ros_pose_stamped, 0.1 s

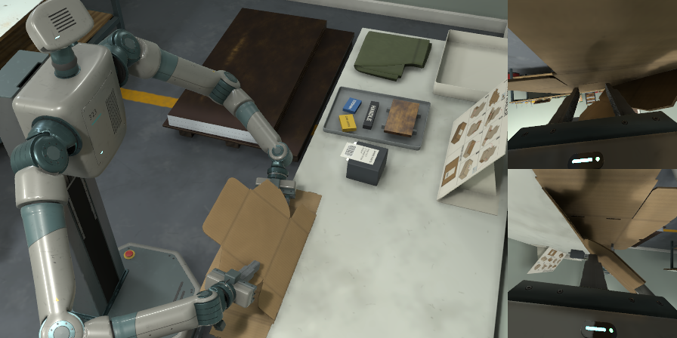R 593 -175 906, 22 87 -44, -97 25 0, 0. L 585 31 818, 7 -91 -41, 100 8 1, 64. Base. Camera 897 -1121 2290, -21 68 -71, 97 26 -4
right_pose: {position: {x: 0.5932, y: -0.1751, z: 0.9056}, orientation: {x: -0.521, y: 0.669, z: 0.324, w: 0.419}}
right_gripper: {position: 0.0000}
left_pose: {position: {x: 0.5848, y: 0.0310, z: 0.8185}, orientation: {x: 0.572, y: 0.613, z: -0.367, w: 0.403}}
left_gripper: {position: 0.0642}
base: {forward: 0.0000, left: 0.0000, turn_left: 0.000}

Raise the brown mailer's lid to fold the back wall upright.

right_pose: {position: {x: 0.6109, y: -0.1766, z: 0.9197}, orientation: {x: -0.523, y: 0.668, z: 0.326, w: 0.417}}
left_pose: {position: {x: 0.5818, y: 0.0327, z: 0.8042}, orientation: {x: 0.577, y: 0.621, z: -0.360, w: 0.390}}
base: {forward: 0.0002, left: 0.0000, turn_left: 0.000}
